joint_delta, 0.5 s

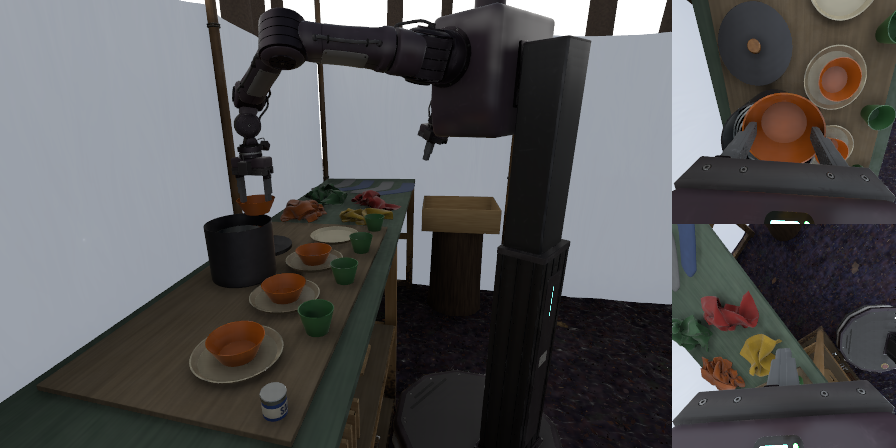R joints 114 74 -123 126 -66 -14 47, 437 -297 1066, 31 0 -95, -95 -1 -31, 0. L joints 108 62 -127 82 -70 11 46, 494 442 1026, 0 0 -100, -89 -45 0, 76. Torso joints 866. Base. Camera -447 923 1266, 73 -61 -30, -65 -76 -4

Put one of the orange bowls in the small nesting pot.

R499499499499501499499500 L499526484408497524466503 B500500500
